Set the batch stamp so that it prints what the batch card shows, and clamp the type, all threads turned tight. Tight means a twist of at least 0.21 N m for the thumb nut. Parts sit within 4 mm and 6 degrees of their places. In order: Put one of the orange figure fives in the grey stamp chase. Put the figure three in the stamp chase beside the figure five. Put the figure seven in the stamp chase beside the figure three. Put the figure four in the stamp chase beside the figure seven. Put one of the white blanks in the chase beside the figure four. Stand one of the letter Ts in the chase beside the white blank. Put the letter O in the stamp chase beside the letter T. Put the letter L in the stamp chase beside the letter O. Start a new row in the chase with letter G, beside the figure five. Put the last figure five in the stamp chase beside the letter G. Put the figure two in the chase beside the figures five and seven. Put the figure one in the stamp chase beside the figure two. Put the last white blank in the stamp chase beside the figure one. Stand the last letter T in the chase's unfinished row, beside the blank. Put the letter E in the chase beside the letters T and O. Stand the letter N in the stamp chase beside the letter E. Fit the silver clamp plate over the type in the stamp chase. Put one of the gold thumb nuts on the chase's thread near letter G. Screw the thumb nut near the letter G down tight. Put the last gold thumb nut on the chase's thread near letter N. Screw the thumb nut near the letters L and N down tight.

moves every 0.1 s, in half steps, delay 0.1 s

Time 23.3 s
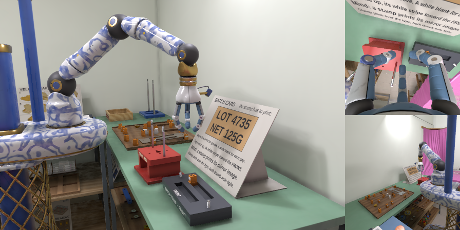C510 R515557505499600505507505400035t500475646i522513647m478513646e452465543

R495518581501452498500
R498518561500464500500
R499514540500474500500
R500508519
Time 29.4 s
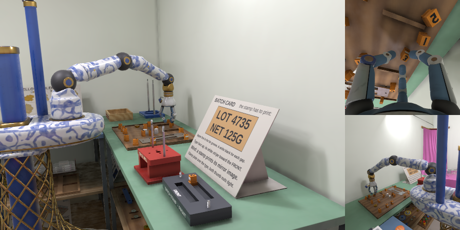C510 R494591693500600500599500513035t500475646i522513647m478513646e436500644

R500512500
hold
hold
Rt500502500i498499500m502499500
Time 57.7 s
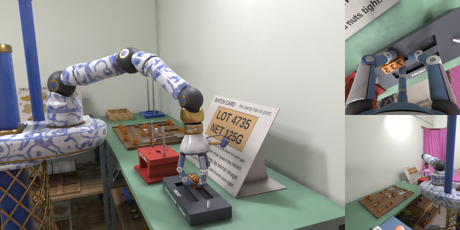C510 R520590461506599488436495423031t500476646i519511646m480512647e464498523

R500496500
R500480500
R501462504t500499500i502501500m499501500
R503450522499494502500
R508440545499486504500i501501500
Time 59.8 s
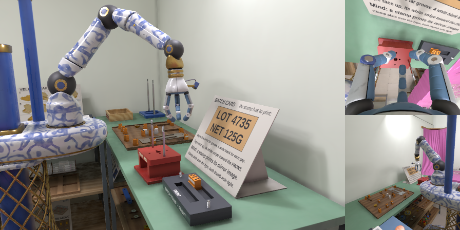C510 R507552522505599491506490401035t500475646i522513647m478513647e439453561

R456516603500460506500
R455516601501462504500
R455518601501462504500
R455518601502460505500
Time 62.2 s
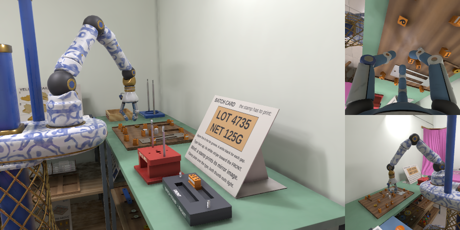C510 R439577656501600496595500531035t500475646i522513647m478513647e410460607

R447520598503462503500
R448520596503462503500
R448520596504462501500
R450518595504462501500
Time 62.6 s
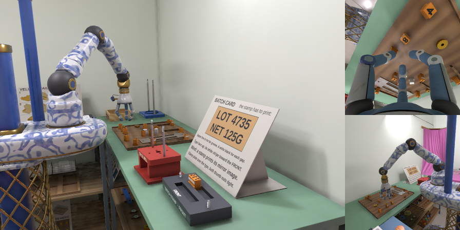C510 R428582677500600497582502558035t500475646i522513647m478513647e408472618

R454516586504466501500
R463514572504472501500
R473510552503478499500
R484506533503486499500
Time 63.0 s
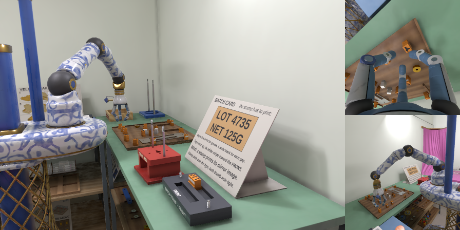C510 R418585694500600498566501575035t500475646i522513647m478513647e405484626

R490502516
hold
hold
hold
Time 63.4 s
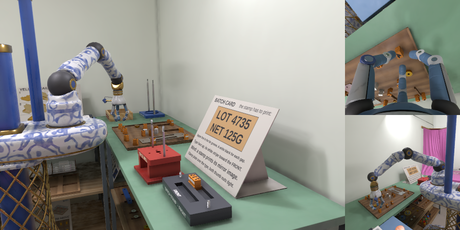C510 R416586697500600499562501578035t500475646i522513647m478513647e405485627

R503518497
R503534497502502501500
R503538497
R501532498
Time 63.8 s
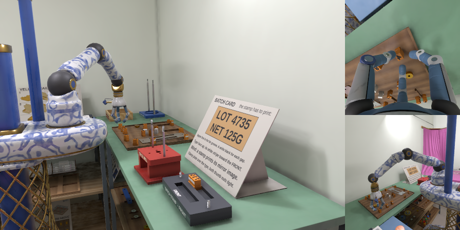C510 R417589697500600500563500578035t500475646i522513647m478513647e405487627

R500518500
R500506500
hold
Rt500502500i498499500m502499500
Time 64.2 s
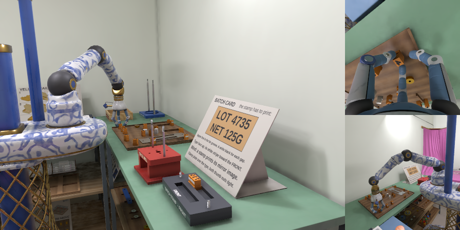C510 R417594697500600500563500578035t500475646i522513647m478513647e405489628

Rt500508500i493496500m507496500
Rt500511500i490494500m510494500
Rt500511500i489494500m511494500
Rt500500499i499499498m502498498
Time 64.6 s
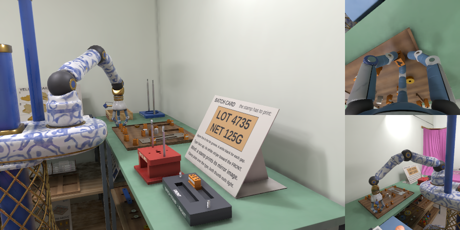C510 R417594697500600500563500578023t500481647i517510647m483510647e405489628

Rt500502497i498499497m505495495
Rt500506496i495497495m508492493
Rt500508496
Rt500509496i494497497m507492496
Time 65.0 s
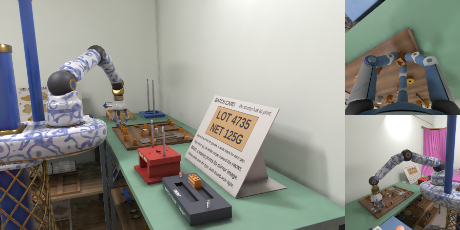C510 R417594697500600500563500578016t500481646i510506643m486510645e405489628

Ri497498499
Rt500508497m507491496
hold
Rt500505498i501500500m503492497
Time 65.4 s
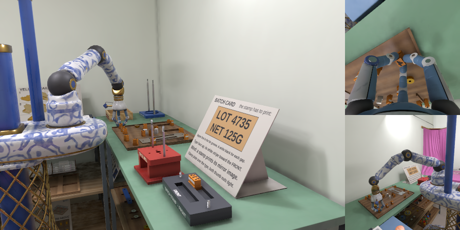C510 R417594697500600500563500578015t500482646i508505643m486511646e405489628

R500496500m503492498
R500480500
R500462500t500506498
R501452498
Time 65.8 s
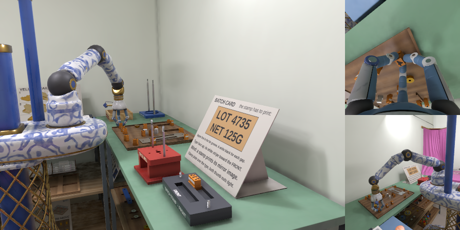C510 R417591697500600500563500578016t500481646i509505643m484510646e405487627

R502450494500504500500i499500500
R508466475500518500500m506492496
R517484457500532500500t500506497
R528494438501546498500i499499500m506491496
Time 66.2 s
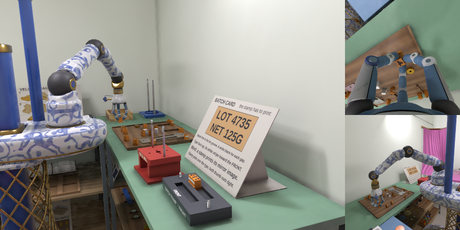C510 R418583693500600501570499572016t500482646i509505643m484510647e405478623

R535498423501558498500t500507497i498499499m507491496
R535498417503564499500m507491495
R536498415503564499500t500508497i498499499m508490495
R536500415503564499500
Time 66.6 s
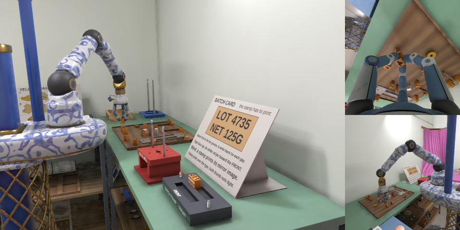C510 R426582677502600503593497535015t500482646i508505643m484510646e405467615

R537500418501564498500
R537500418501564498500
R535500417503562499500
R536500415504562499500
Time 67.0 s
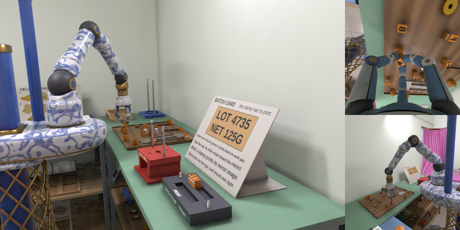C510 R433583661504600503600496493015t500482646i508505643m484510646e404461610

R535498417504562501500
R532498424502558501500
R529500434502550501500
R521500450503538499500
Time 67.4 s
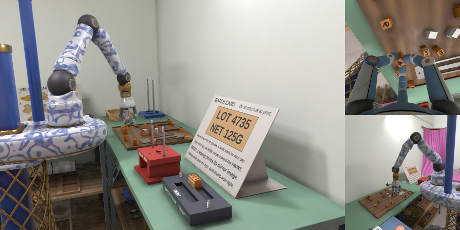C510 R441583642505600505584498445015t500482646i508505643m484510646e406454602

R516500467501526498500
R508500484500514500500
R502500494
hold
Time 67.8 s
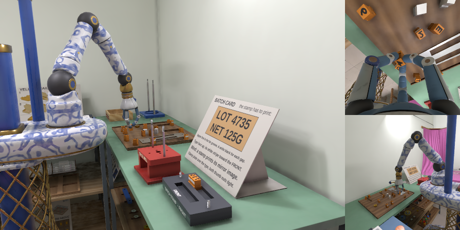C510 R444583636506600505573499432015t500482646i508505643m484510646e406453600

hold
B500499500
B500492500
B500481500
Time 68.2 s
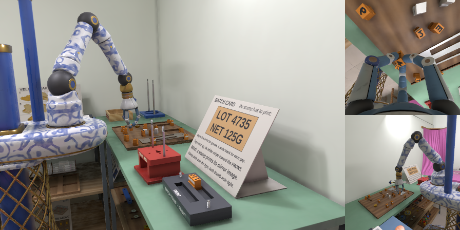C510 R444583635506600505573498432015t500482646i508505643m484510646e407453599

B501468501
B501458501
B501452501
B501449502
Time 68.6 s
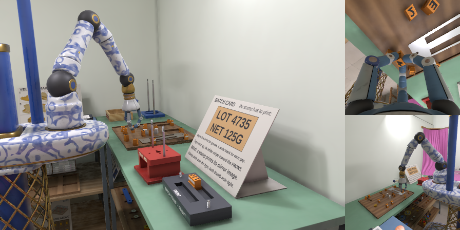C510 R450583619506600505574499432015t500482646i508505643m484510646e412453583

B502449502
B502453501
B501462501
B500474501
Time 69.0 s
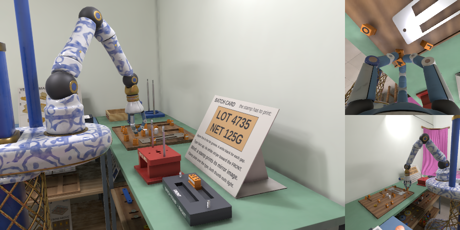C510 R456583602506600505574499433015t500482646i508505643m484510646e418453569

B500487500
Rt500509496i499499499m507490495
hold
hold
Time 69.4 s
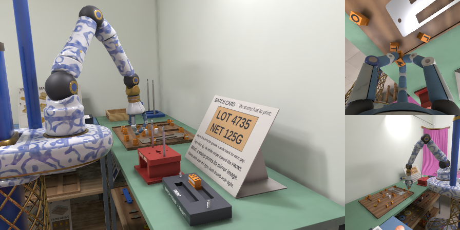C510 R457583598506600505574499433015t500482646i508505643m484509646e420453562

hold
R515496488500504500500
R531492473500512500500
R554484455502520501500
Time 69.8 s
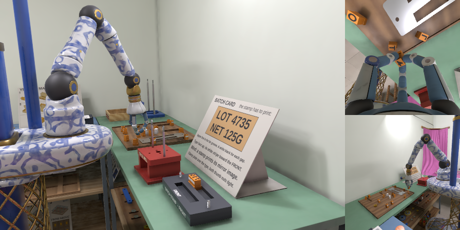C510 R461582595507600505571499430015t500482646i508505642m484509646e422453561

R572480441502526501500
R582478429502528501500
R584476424503530499500
R586476420504532499500
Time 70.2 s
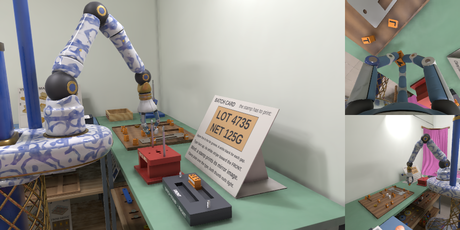C510 R478577581508600506555501417015t500482646i508505642m484509646e429451553

R584476417504534501500
R581476416502534501500
R577476413502534501500
R574476410503534499500
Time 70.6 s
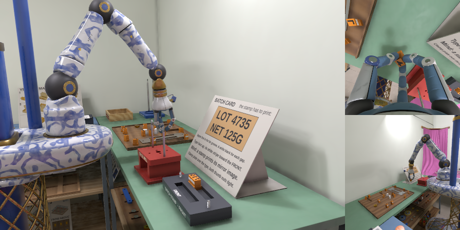C510 R493573565508599506535503407015t500482646i508505642m484509646e435450547

R569478406503534499500
R562476403503534499500
R556476401504534501500
R551476397504534501500
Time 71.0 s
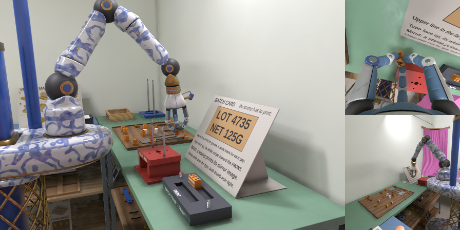C510 R508567544510599507510506401015t500482646i508505642m484509646e441450540

R546478393504534501500
R539476391504534499500
R531476388503534499500
R525478388502534501500
